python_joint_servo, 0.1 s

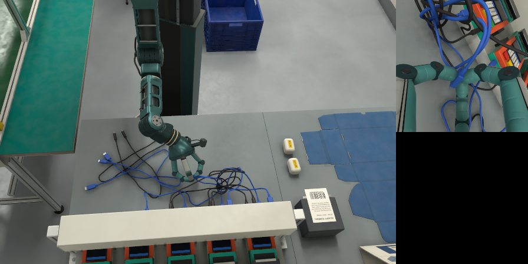R joints -24 1 84 54 -72 19, 426 298 60, 57 60 -56, 81 -54 24, 6, tips 0 -17 137, 7 4 136, -8 4 136. Torso joints 752. Base. Camera 838 427 1086, -50 -15 -85, -35 94 4
arm.servo_j([-0.424, 0.012, 1.469, 0.940, -1.256, 0.340])
arm.gripper.move(0.006)
arm.move_thumb(0.000, -0.017, 0.137)
arm.move_index(0.007, 0.004, 0.136)
arm.move_middle(-0.008, 0.004, 0.136)
torso.move(0.752)
base.move(0.000, 0.000, 0.000)

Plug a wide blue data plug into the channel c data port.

arm.servo_j([-0.461, -0.009, 1.544, 0.869, -1.269, 0.542])
arm.gripper.move(0.000)
arm.move_thumb(0.000, -0.006, 0.130)
arm.move_index(-0.004, -0.002, 0.127)
arm.move_middle(0.004, -0.002, 0.127)
